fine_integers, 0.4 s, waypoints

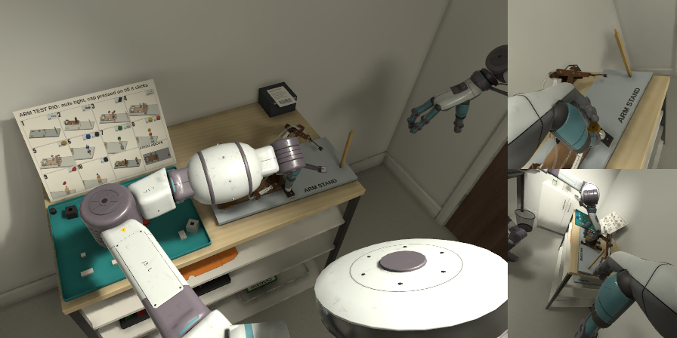R 805 -449 222, 0 1 -100, 9 100 1, 119, tips 21 -14 152, 30 130 154, 6 130 155. L 738 17 89, 1 -1 -100, -98 21 -1, 17, tips 21 -37 153, 34 -76 154, 9 -73 154. Base. Camera -36 240 1015, 66 -9 -75, -10 -99 4
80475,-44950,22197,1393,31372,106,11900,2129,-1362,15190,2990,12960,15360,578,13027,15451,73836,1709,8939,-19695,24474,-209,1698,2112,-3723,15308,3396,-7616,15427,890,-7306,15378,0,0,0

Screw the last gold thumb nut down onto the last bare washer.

80413,-44979,22217,1392,31372,107,11900,2125,-1353,15192,2996,12954,15362,572,13023,15453,73874,1707,7960,-19749,24555,-367,195,2190,-4888,14999,3254,-6854,15177,875,-6901,15202,10,-19,-1
